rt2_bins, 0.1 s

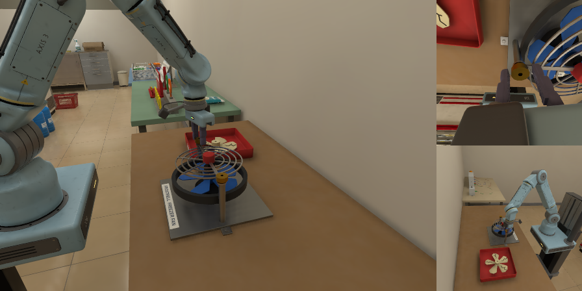R 506 69 141, 0 0 -100, 25 -97 0, 35. Base. Camera 356 -621 429, 28 87 -41, 95 -31 -2

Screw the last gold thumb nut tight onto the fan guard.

0 125 126 128 128 128 171 130 128 128 128
